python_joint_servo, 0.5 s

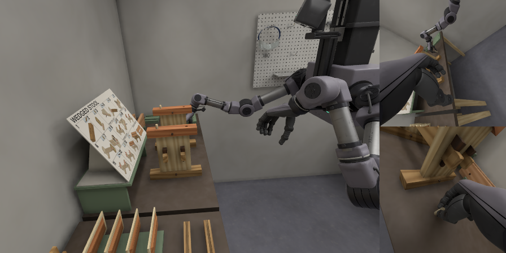R joints 54 15 54 33 -79 -39, 704 -356 845, 0 0 -100, 85 52 0, 3, tips 15 39 124, 21 57 125, 5 58 125, -12 41 58, -27 39 53. L joints 40 42 140 92 -108 -13, 411 234 1074, 25 3 -97, -24 97 -3, 57, tips 15 -11 124, 24 -82 126, 5 -82 126, -14 -83 121, -36 -83 109. Torso joints 506. Base. Camera 748 859 1416, -5 -91 -40, -100 8 -5
right.servo_j([0.937, 0.261, 0.938, 0.572, -1.385, -0.682])
right.gripper.move(0.003)
right.move_thumb(0.015, 0.039, 0.124)
right.move_index(0.021, 0.057, 0.125)
right.move_middle(0.005, 0.058, 0.125)
right.move_ring(-0.012, 0.041, 0.058)
right.move_little(-0.027, 0.039, 0.053)
left.servo_j([0.693, 0.733, 2.440, 1.601, -1.882, -0.227])
left.gripper.move(0.057)
left.move_thumb(0.015, -0.011, 0.124)
left.move_index(0.024, -0.082, 0.126)
left.move_middle(0.005, -0.082, 0.126)
left.move_ring(-0.014, -0.083, 0.121)
left.move_little(-0.036, -0.083, 0.109)
torso.move(0.506)
base.move(0.000, 0.000, 0.000)

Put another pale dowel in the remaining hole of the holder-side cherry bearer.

right.servo_j([1.024, 0.252, 1.037, 0.512, -1.541, -0.578])
right.gripper.move(0.000)
right.move_thumb(0.016, 0.049, 0.120)
right.move_index(0.021, 0.051, 0.123)
right.move_middle(0.005, 0.051, 0.122)
right.move_ring(-0.012, 0.042, 0.056)
right.move_little(-0.027, 0.040, 0.051)
left.move_index(0.024, -0.083, 0.126)
left.move_middle(0.005, -0.083, 0.126)
left.move_ring(-0.014, -0.082, 0.121)
left.move_little(-0.035, -0.082, 0.109)
